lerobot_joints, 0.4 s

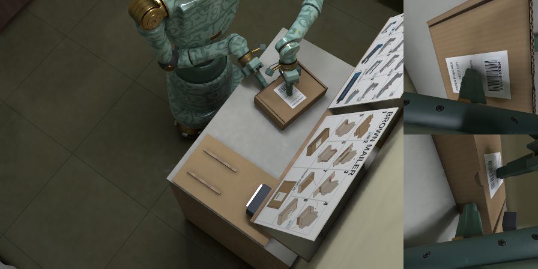R joints 12 0 -58 105 -24 -83 -7, 435 35 41, 89 4 -46, 46 1 89, 0. L joints 67 30 -76 103 69 -88 -17, 534 74 79, 44 -19 -88, -80 36 -48, 0. Torso joints 332. Base. Camera 1003 -632 1725, -31 18 -93, 61 79 -5
{"right_j1.pos": 11.5, "right_j2.pos": 0.2, "right_j3.pos": -58.3, "right_j4.pos": 104.5, "right_j5.pos": -24.1, "right_j6.pos": -83.1, "right_j7.pos": -7.0, "right_grip.pos": 0, "left_j1.pos": 67.0, "left_j2.pos": 30.1, "left_j3.pos": -76.0, "left_j4.pos": 103.2, "left_j5.pos": 69.1, "left_j6.pos": -87.9, "left_j7.pos": -16.9, "left_grip.pos": 0, "t1.pos": 332.5, "forward.pos": 0.0, "left.pos": 0.0, "turn_left.pos": 0.0}

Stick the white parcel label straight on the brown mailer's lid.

{"right_j1.pos": 11.8, "right_j2.pos": 0.0, "right_j3.pos": -58.2, "right_j4.pos": 104.2, "right_j5.pos": -24.0, "right_j6.pos": -83.0, "right_j7.pos": -7.1, "right_grip.pos": 0, "left_j1.pos": 65.1, "left_j2.pos": 32.5, "left_j3.pos": -77.7, "left_j4.pos": 111.4, "left_j5.pos": 68.9, "left_j6.pos": -91.7, "left_j7.pos": -10.0, "left_grip.pos": 0, "t1.pos": 332.2, "forward.pos": 0.0, "left.pos": 0.1, "turn_left.pos": 0.0}
